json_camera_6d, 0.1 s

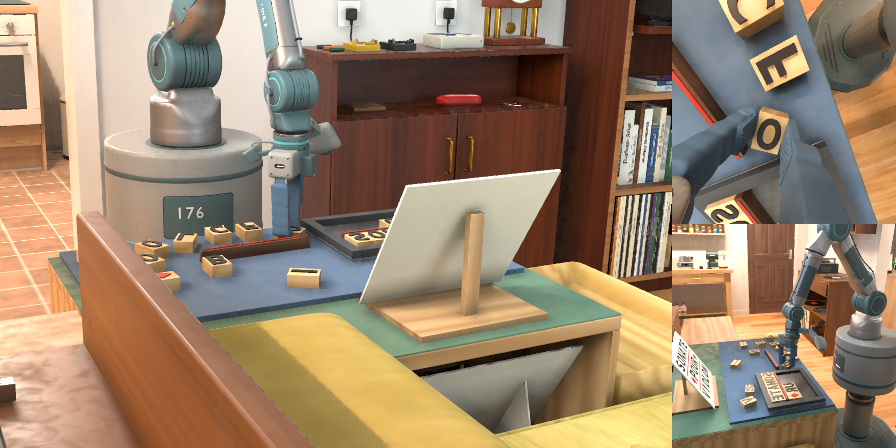R -84 4 1729, -2 96 27, 28 -26 93, 33. Base. Camera 515, 2 -96 -28
{"arm": {"position": [-0.084, 0.004, 1.729], "rotation": [-0.961, -0.097, 0.259, 0.275, -0.258, 0.926], "gripper": 0.033}, "base": [0.000, 0.000, 0.000]}

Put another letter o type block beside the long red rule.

{"arm": {"position": [-0.081, -0.019, 1.723], "rotation": [-0.959, -0.100, 0.267, 0.284, -0.257, 0.924], "gripper": 0.025}, "base": [0.000, 0.000, 0.000]}
